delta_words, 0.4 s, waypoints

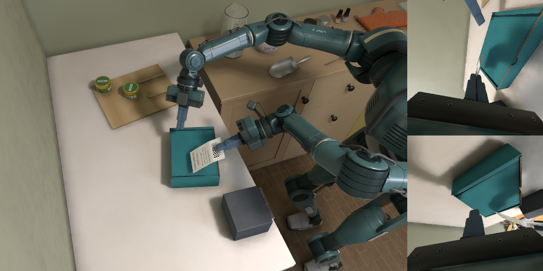R -41 847 666, -15 81 -56, 96 -1 -27, 0. L 83 816 561, -88 43 -23, 42 90 6, 0. Base. Camera 961, 3 80 59, 100 -4 0

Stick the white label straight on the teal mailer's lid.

R open 1 L left 51 down 4 away 47 cw 3 tipleft 2 close 1 B500500500
